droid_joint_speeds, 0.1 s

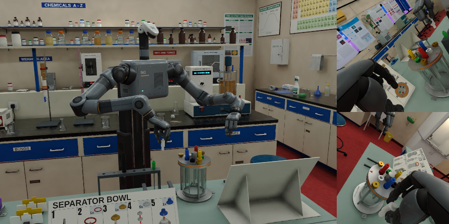R joints 5 60 -21 129 57 -61 0, 484 -205 297, 0 -1 -100, 71 71 0, 2, tips 15 34 123, 25 61 125, 6 44 64, -13 42 57. L joints 16 42 -15 100 83 -57 -44, 590 184 281, 17 -30 -94, -47 81 -35, 19, tips 16 -22 123, 26 -71 125, 6 -44 74, -13 -41 66. Torso joints 830. Base. Camera 1610 -1080 730, -76 62 -20, 63 77 -2

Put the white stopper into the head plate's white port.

[0.64, -0.19, -0.35, -0.32, 0.44, -0.22, -0.55, 1.00, 0.000, 0.000, 0.000, 0.000, 0.000, 0.000, 0.000, 0.000, 0.000, 0.000, 0.000, 0.000, -0.01, 0.00, 0.00, 0.01, 0.00, 0.00, 0.00, 0.80, 0.000, 0.000, 0.000, 0.000, 0.000, 0.000, 0.000, 0.000, 0.000, 0.000, 0.000, 0.000, 0.000, 0.000, 0.000, 0.00]
